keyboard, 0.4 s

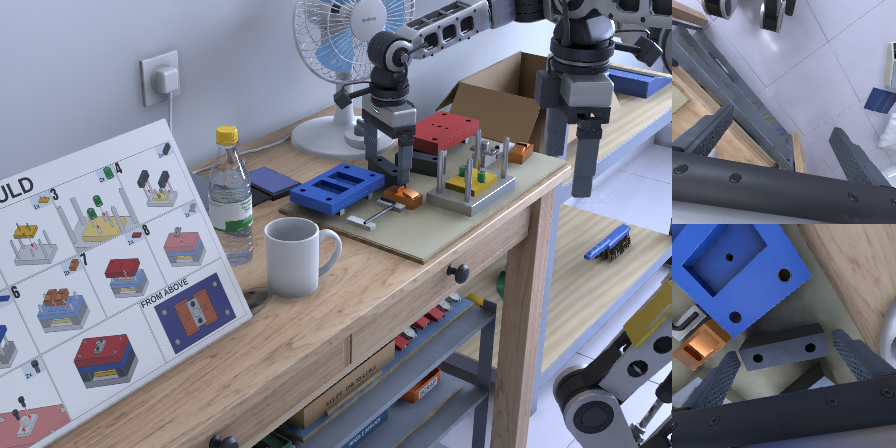R 92 713 1626, 0 100 0, -46 0 89, 106. L 275 471 1074, 0 100 0, 5 0 -100, 110. Base. Camera 754, 0 46 89, 100 0 0

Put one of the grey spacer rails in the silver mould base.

R> f3
